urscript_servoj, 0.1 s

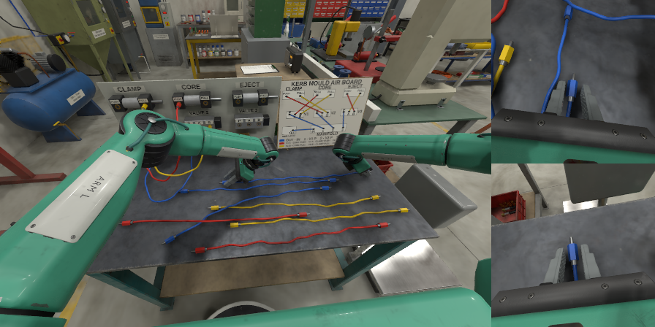R joints 97 55 -125 90 -122 89 -48, 598 -563 816, 0 -71 -71, -100 0 1, 26. L joints 92 -9 -122 65 -88 104 -19, 604 18 816, 0 70 -71, 100 0 0, 26. Torso joints 568. Base. Head -6 44. Camera 137 -11 1363, 71 -7 -70, -10 -100 0
servoj([1.6953, 0.9655, -2.1885, 1.5710, -2.1344, 1.5514, -0.8334]) # right
rq_move(196) # right
servoj([1.6125, -0.1492, -2.1279, 1.1387, -1.5407, 1.8200, -0.3367]) # left
rq_move(196) # left
set_torso([0.568])
set_base([0.000, 0.000, 0.0000])
set_head([-0.0989, 0.7683])

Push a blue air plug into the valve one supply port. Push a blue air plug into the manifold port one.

servoj([1.6944, 0.9646, -2.1883, 1.5698, -2.1331, 1.5507, -0.8340]) # right
rq_move(255) # right
servoj([1.6122, -0.1496, -2.1281, 1.1372, -1.5405, 1.8211, -0.3384]) # left
rq_move(255) # left
